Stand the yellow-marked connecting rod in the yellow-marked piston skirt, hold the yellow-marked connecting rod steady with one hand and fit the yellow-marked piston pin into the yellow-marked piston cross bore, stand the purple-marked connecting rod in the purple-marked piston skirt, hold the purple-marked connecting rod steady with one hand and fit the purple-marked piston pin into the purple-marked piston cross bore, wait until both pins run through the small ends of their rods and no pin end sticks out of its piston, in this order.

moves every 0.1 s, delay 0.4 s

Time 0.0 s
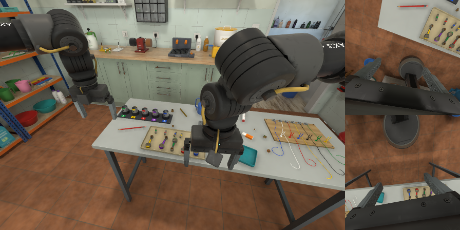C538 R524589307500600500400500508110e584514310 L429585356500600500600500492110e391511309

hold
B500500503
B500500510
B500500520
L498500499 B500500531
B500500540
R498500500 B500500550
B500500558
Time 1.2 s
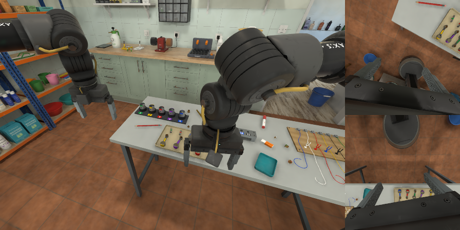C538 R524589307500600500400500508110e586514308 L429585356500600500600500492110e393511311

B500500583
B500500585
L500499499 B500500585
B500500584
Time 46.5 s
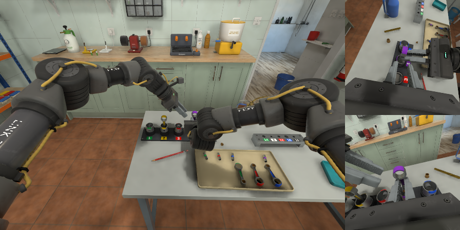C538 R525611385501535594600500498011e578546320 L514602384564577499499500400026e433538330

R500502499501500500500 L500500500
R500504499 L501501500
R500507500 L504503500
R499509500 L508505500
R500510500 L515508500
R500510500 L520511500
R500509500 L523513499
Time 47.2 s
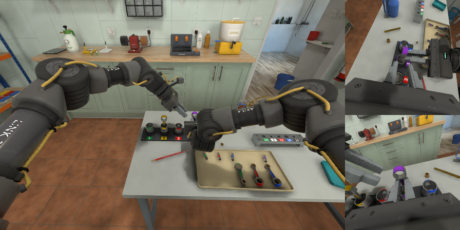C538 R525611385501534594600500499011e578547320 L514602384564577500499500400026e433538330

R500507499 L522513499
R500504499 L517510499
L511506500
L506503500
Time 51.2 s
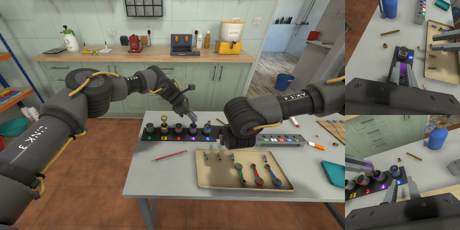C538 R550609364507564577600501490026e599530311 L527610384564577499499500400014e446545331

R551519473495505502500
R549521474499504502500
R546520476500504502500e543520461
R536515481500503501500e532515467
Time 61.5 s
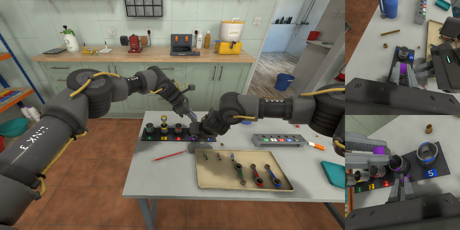C538 R525626372477583551596528499011e595547316 L527611385564577500499500400014e446545330

hold
hold
hold
R500499500
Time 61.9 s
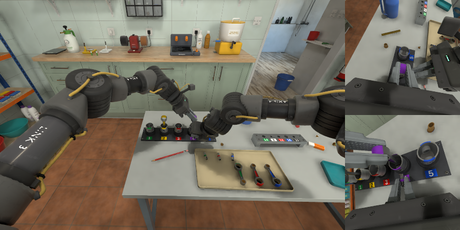C538 R525626372474583550596529501011e597548315 L527610385564577500500500400014e445545330

R500499501
R500499503
R500499503
R500500503500499500500
R500500503
R500500503
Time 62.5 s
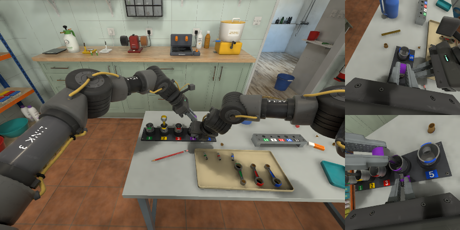C538 R525626373474583550596529501011e597548315 L527610385564577500500500400014e445545330

R500500503
R500500503
R500499503
R500499504
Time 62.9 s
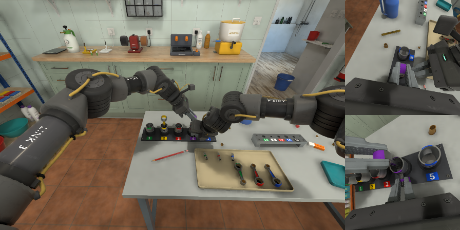C538 R525626374474583550596529502011e596548315 L527610385564577500500500400014e445545330

R500500506
R500500507 L500500501
R500500509
R500501501500500500500
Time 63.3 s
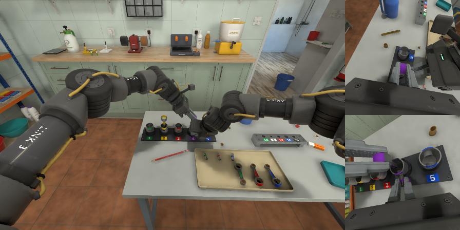C537 R525626376473583549596529502011e596548316 L527610385564577500500500400014e445545331

R500501501501501500500
hold
hold
hold
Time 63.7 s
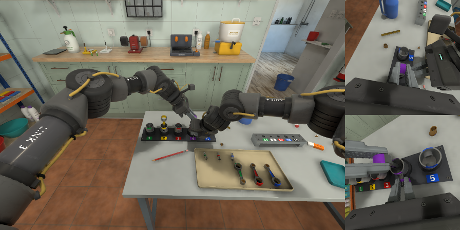C537 R525626376473584548596529503011e595548316 L527610385564577500500500400014e445545331

hold
hold
R500499500500501501500
hold
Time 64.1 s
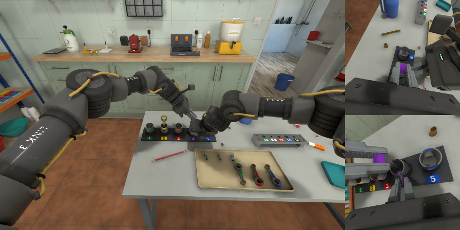C538 R525626376474583549596529502011e596548316 L527610385564577500500500400014e446545330

R500499500501502501500 L500500500
hold
R500499501
R500499502
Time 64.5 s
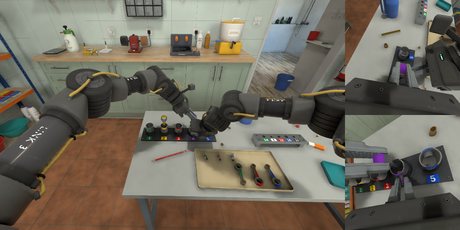C538 R525626376474583549595530501011e596548316 L527610385564577500500500400014e446545330

R500500503
R500500505
R500500506
R500500507
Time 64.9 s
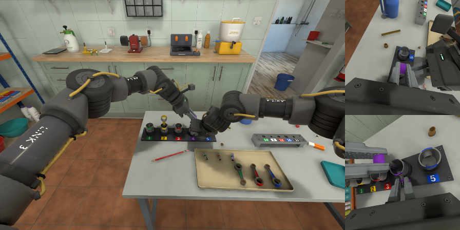C538 R525626376474582550595530500011e596548315 L527610385564577500500500400014e446545330

R500500507501501500500
R500501501500500500500
R500501501501501500500
hold
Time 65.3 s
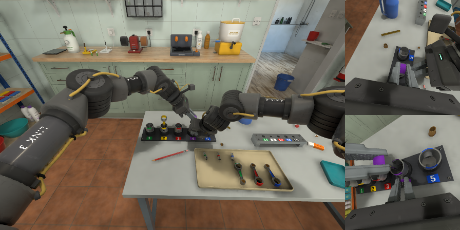C537 R525626377474583549595530500011e595549316 L527610385564577500500500400014e445545331

hold
R500500502500500500500
hold
hold
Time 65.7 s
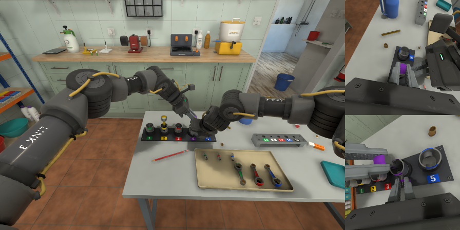C538 R525626376474583549595530500011e595548316 L527610385564577500500500400014e445545330

R500500501
R500500500501501500500
R500500496
R500500492501500500500
R500500490
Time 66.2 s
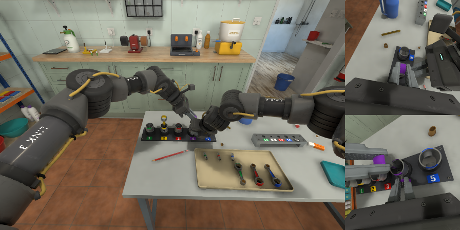C537 R525626376474583549595530500011e595548316 L527610385564577500500500400014e446545331

R500499493
hold
hold
R500500501
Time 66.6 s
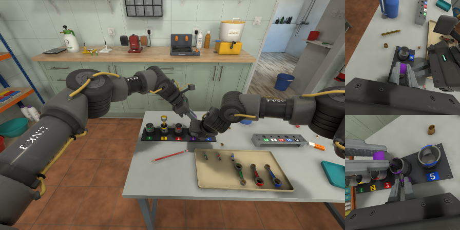C538 R525626374474582550595530500011e596548315 L527611385564577500500500400014e446545330

R500500502
hold
hold
hold
